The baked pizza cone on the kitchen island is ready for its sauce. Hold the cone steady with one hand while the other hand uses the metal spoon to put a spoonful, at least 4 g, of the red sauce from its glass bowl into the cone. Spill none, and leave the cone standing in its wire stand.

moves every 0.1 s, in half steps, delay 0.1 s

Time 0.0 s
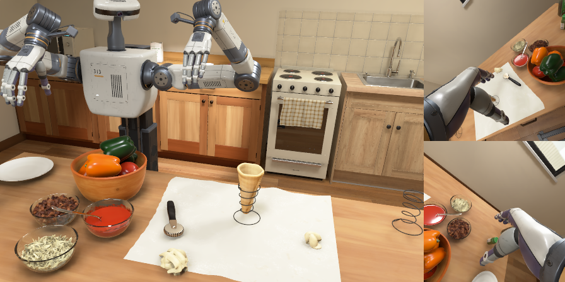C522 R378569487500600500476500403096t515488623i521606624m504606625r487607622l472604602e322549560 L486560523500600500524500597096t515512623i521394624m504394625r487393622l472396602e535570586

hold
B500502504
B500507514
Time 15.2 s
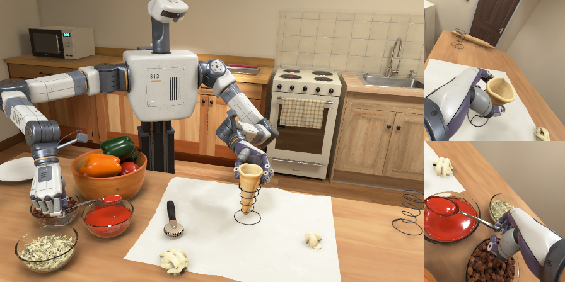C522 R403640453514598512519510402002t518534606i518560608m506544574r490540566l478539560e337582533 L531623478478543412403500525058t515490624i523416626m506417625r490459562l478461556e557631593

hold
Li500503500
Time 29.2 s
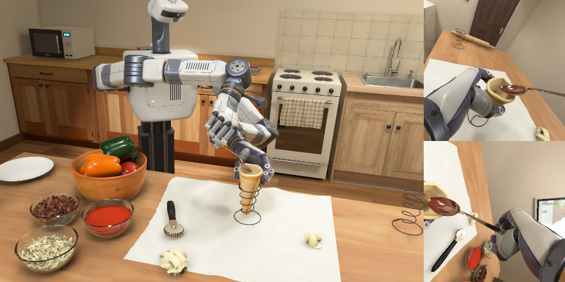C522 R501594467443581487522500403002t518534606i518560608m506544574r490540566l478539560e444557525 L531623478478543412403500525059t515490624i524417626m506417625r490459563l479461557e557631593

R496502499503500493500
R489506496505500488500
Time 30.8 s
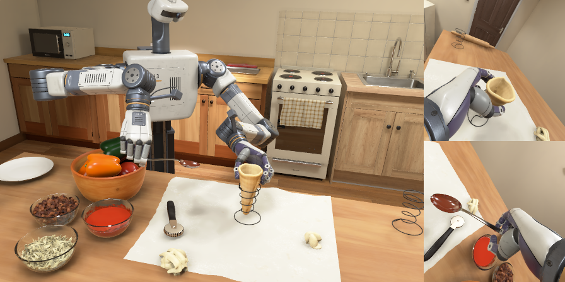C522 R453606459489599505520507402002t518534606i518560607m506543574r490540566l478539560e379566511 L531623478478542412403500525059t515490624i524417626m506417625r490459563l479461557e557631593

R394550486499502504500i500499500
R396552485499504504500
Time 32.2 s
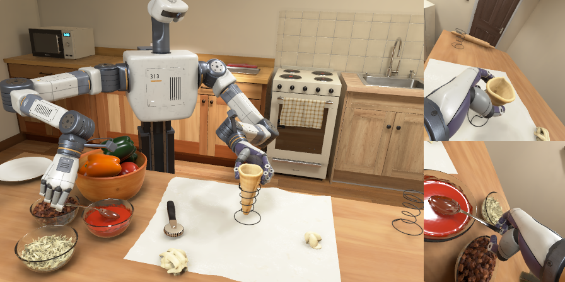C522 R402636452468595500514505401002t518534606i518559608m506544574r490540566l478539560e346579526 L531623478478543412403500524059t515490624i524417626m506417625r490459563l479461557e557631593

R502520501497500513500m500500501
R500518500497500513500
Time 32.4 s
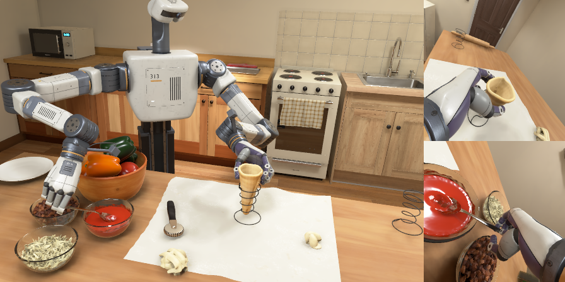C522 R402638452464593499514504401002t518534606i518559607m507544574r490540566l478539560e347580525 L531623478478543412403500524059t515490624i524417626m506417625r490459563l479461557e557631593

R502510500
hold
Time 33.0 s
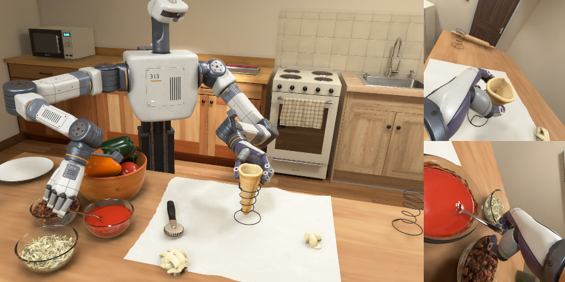C522 R402640452459591498514504401002t518534606i518559607m506544575r490540566l478539560e349581523 L531623478478542412403500525059t515490624i524417626m506417625r490459563l479461557e557631593

hold
Rm499500500
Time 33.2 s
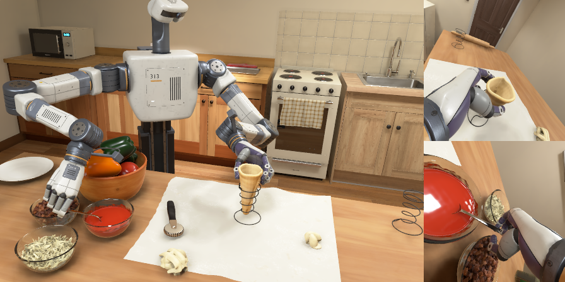C522 R402640452459591498514504401002t518534606i518559608m506544575r490540566l478539560e349581523 L531623478478543412403500525059t515490624i524417626m506417625r490459563l479461557e557631593

hold
hold
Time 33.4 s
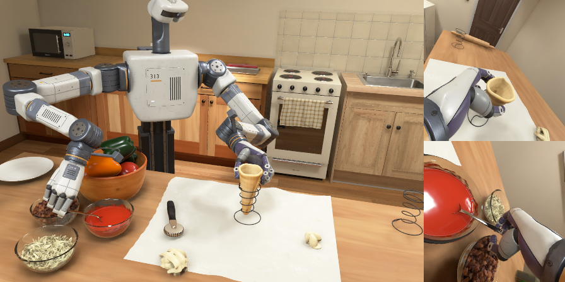C522 R402640452459591498514504401002t518534606i518559608m506544575r490540566l478539560e349581523 L531623478478543412403500525059t515490624i524417626m506417625r490459563l479461557e557631593

Rt500499500i500501499
Rt499487500i498514499 Lt501499500i500501500
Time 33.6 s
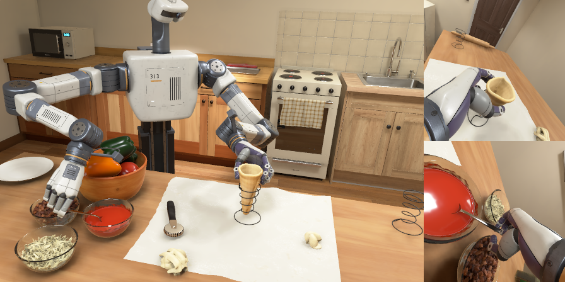C522 R402640452459591498514504401002t518534606i518559608m506544574r490540566l478539560e349581524 L531623478478543412403500525059t515490624i524417626m506417625r490459563l479461557e557631593

Rt498484500i497521498 Lt500501500i500499500
Ri497521498 Lt500503500i500497500m500497500
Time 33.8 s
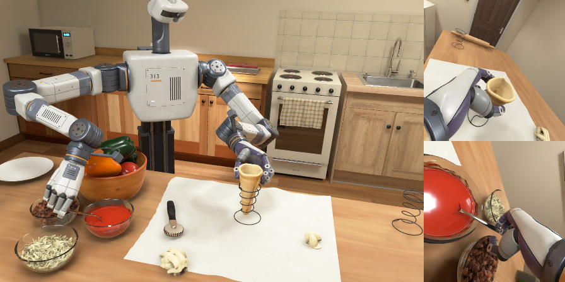C522 R402640452459591498514504401012t517528607i517566607m506544575r490540566l478539560e349581524 L531623478478543412403500525059t515490624i524416626m506417625r490459563l479461557e557631593

Ri499507500m501500500 Lt500505500i500496500m500495500
Rt500498500i500499501 Lt500512500i500488500m500488500r500500501l500500501
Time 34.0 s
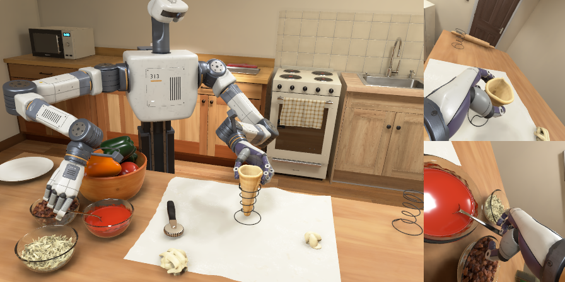C522 R402640452459591498514504401027t516519606i516580606m506544575r490540566l478539560e349581524 L531623478478542412403500525062t515492624i524414626m506415625r490459563l479461557e557631593

Ri500495501 Lt500517499i500485500m500482500r500500502l500500502
hold
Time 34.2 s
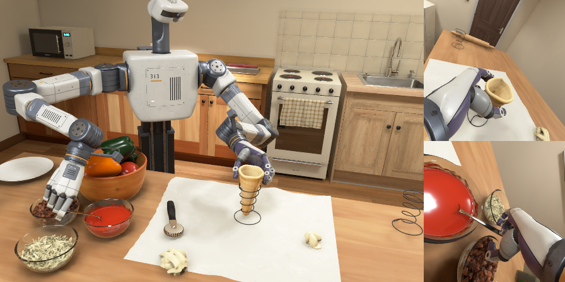C522 R402640452459591498514504401027t516518606i516578607m506544575r490540566l478539560e349581524 L531623478478542412403500525076t515499625i524407626m506408625r490459563l479461557e557631593

Lr500500502l500500502
Li500497500
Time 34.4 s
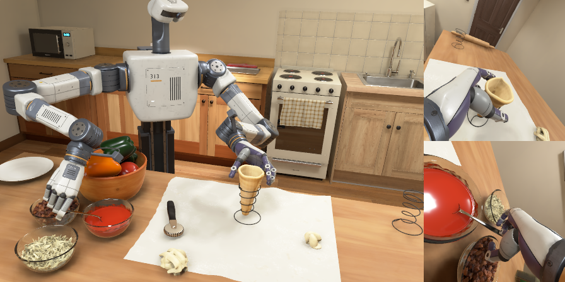C522 R402640452459591498514504401027t516518606i516576607m507544575r490540566l478539560e349581524 L531623478478542412403500525096t515509624i524399626m506398625r490459564l479461558e557631593

Lr500501501
hold
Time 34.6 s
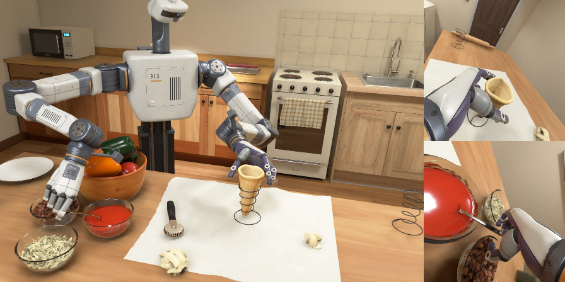C522 R402640452459591498514504401027t516518606i516576607m507544575r490540566l478539560e349581524 L531623478478542412403500525096t515510623i524397625m506397625r490459565l479461559e557631593

hold
R504494501 L502496508
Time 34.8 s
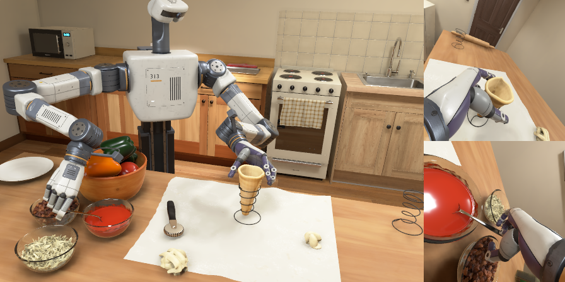C522 R402640452459591498514504401027t516518606i516576607m507544575r490540566l478539560e349581524 L531623478478542412403500525096t515510623i524398626m506397625r490460566l479461559e557631593

R509484504 L505492519
R515472505 L510484533
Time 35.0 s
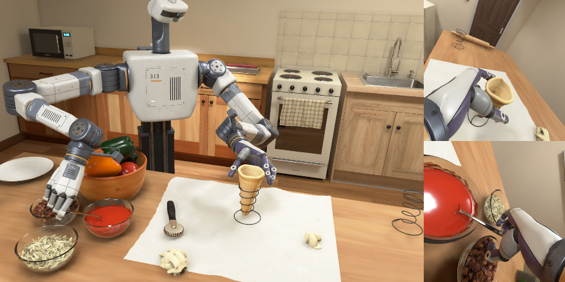C522 R402639452459591498514504401027t516518606i516576607m507544575r490540566l478539560e349581523 L531622479478543412403500525096t515510623i524398626m506397625r490460566l479461559e557631594

R518464508 L510480541
R517456512 L513476546
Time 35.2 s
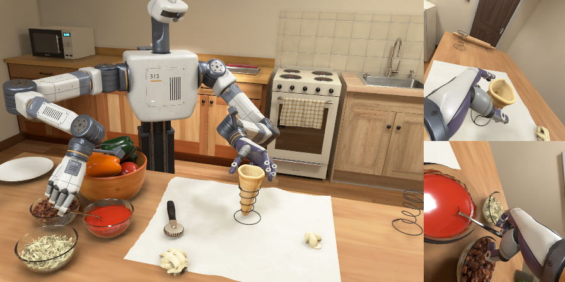C522 R404636453459591498514504401027t516518606i516576607m507544575r490540566l478539560e350580523 L532621483478543412403500524096t515510623i524398626m506397625r490460566l479461559e558631596

R514446517 L511474547e527490529
R512432524 L512468553e532484530
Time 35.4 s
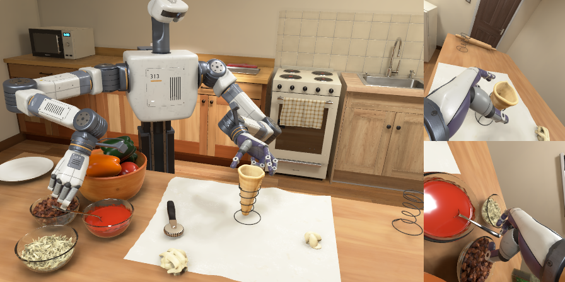C522 R405632454459591498514504401027t516518606i516576607m507544575r490540566l478539560e350579523 L533618487478542412403500524096t515510623i524398626m506397625r490460566l479461559e561631598

R511422530 L514456558e533482533
R512416532 L518450566e533478537
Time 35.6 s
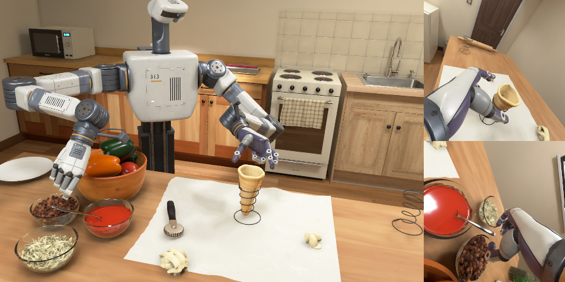C522 R406625457459591497514504401027t516518606i516576607m507544575r490540566l478539560e350577523 L534615492478542412403500524096t515510623i524398626m506397625r490460566l479461559e564629601

R512418532 L518450566e533476535
R510432526 L513458556e528478530
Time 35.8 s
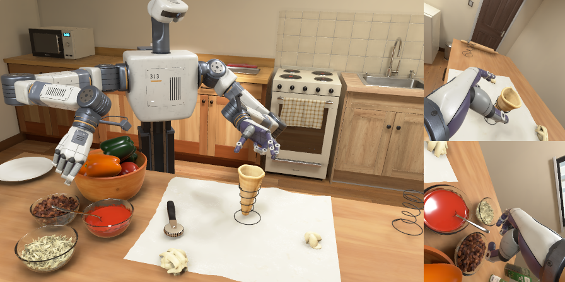C522 R408616460460591497514503401027t516518606i516576607m507544575r490540566l478539560e349574523 L536610499478542412403500524096t515510623i524398626m506397625r490460566l479461559e567627605

R507452519 L510468541e520482522
R504472509 L505482523500500500500e511488514
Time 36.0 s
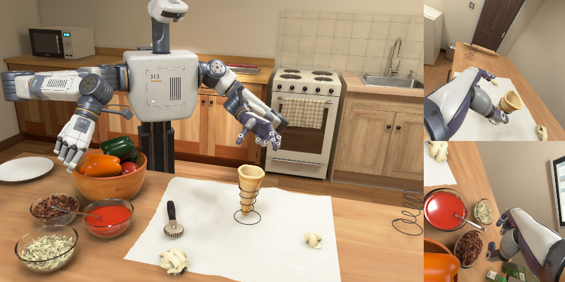C522 R409610463459591497514503401027t516518606i516576607m507544575r490540566l478539560e349571524 L537606505478542412403500524096t515510623i524398626m506397625r490460566l479461559e570625608

L504492509
hold
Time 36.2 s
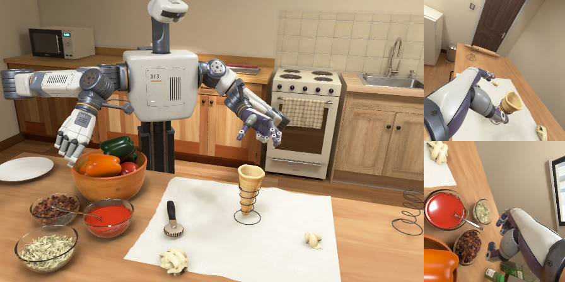C522 R409607464459591497514504401027t516518606i516576607m507544575r490540566l478539560e349570524 L538604507478542412403500524096t515510623i524398626m506397625r490460566l479461559e571624610

L500500498
hold
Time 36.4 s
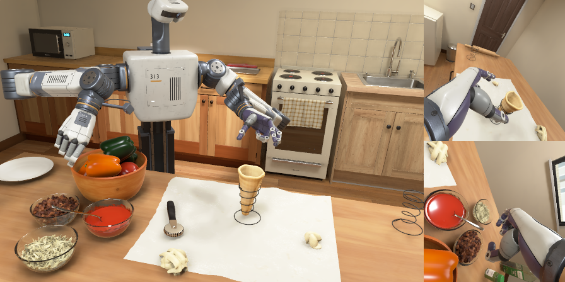C522 R409607463459591498514504401027t516518606i516576607m507544575r490540566l478539560e349570524 L538604507478542412403500524096t515510623i524398626m506397625r490460566l479461559e572624610

hold
hold
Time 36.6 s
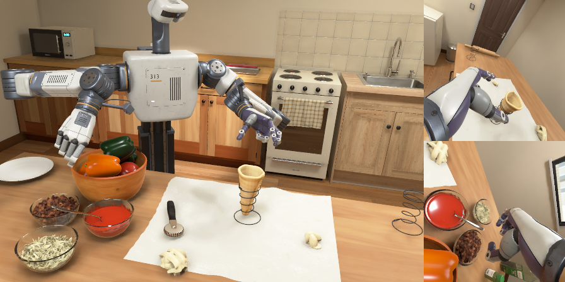C522 R409607463459591498514504401027t516518606i516576607m507544575r490540566l478539560e350570524 L538604507478542412403500524096t515510623i524398626m506397625r490460566l479461559e572624610

hold
hold
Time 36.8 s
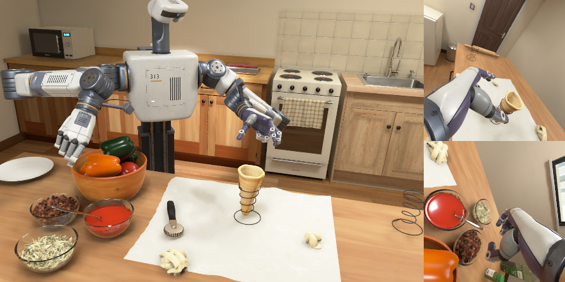C522 R409607463459591498514504401027t516518606i516576607m507544575r490540566l478539560e350570524 L538604507478542412403500524096t515510623i524398626m506397625r490460566l479461559e572624610

hold
hold
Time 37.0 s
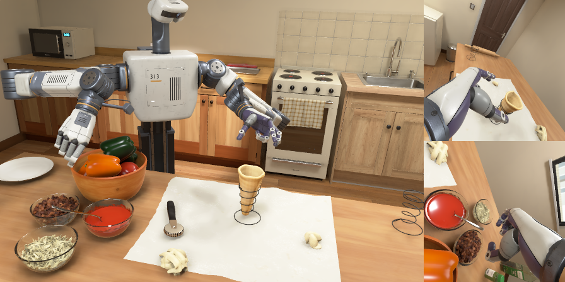C522 R409608463459591498514504401027t516518606i516576607m507544575r490540566l478539560e350570524 L538604507478542412403500524096t515510623i524398626m506397625r490460566l479461559e572624610

hold
hold
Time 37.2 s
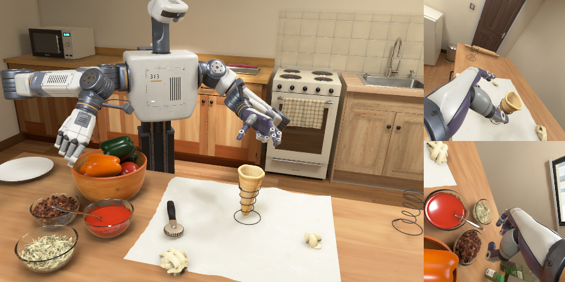C522 R409608463459591498514504401027t516518606i516576607m507544575r490540566l478539560e350570524 L538604507478542412403500524096t515510623i524398626m506397625r490460566l479461559e572624610

hold
hold
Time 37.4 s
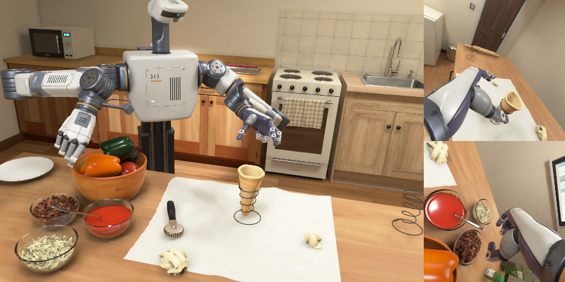C522 R409608463459591498514504401027t516518606i516576607m507544575r490540566l478539560e350570524 L538604507478542412403500524096t515510623i524398626m506397625r490460566l479461559e572624610

hold
hold
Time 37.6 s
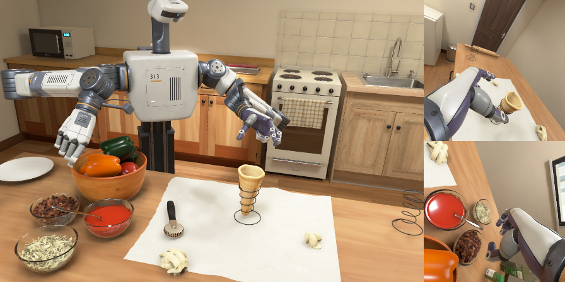C522 R409608463459591498514504401027t516518606i516576607m507544575r490540566l478539560e350570524 L538604507478542412403500524096t515510623i524398626m506397625r490460566l479461559e572624610

done
